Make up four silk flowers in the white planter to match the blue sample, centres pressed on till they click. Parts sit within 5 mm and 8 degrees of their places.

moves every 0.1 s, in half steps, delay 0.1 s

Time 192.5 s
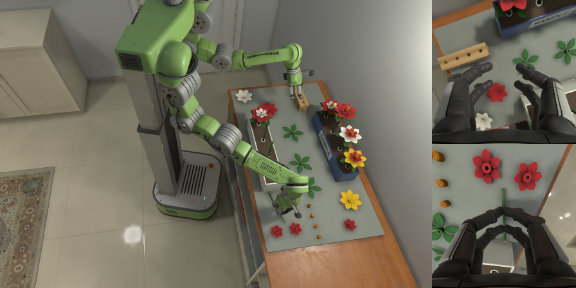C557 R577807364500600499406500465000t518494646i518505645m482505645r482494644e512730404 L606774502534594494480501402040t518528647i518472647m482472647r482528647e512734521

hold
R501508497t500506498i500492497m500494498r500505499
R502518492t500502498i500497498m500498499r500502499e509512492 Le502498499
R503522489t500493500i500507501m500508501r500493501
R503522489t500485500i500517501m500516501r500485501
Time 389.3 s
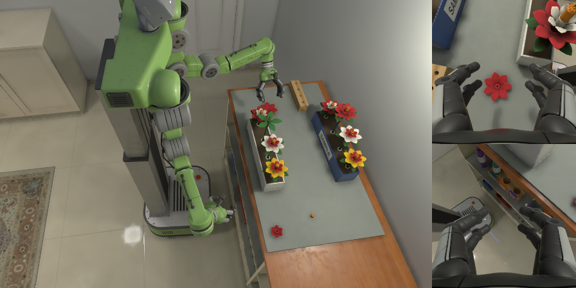C557 R512801364535578552583500445053t518466647i518535647m482534647r482466647e464744404 L577791510517581443404500472084t518550647i518450647m482450646r482550647e496742515

L515586524504526500500
L509568515504516500500
L504548507
L500524500
Le498524497
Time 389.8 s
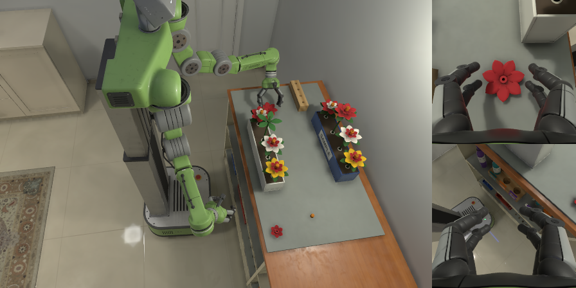C557 R512801364535578552583500445053t518466647i518535647m482534647r482466647e464744404 L580812515505582442400499491084t518550647i518450647m482450646r482550647e508743521

L497500499502500499500
hold
hold
hold
L499498498
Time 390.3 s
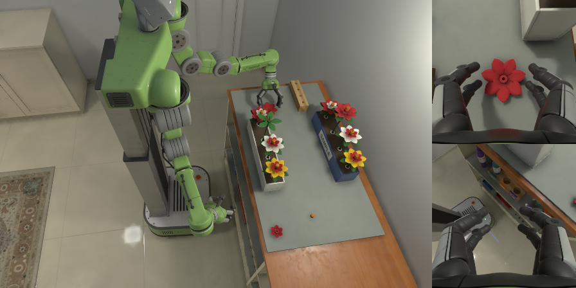C557 R511801364535578552583500445053t518466647i518535647m482534647r482466647e464744404 L580813515505582443400500491084t518550647i518450647m482450646r482550647e508744520

hold
L498496497
hold
L499498498
hold
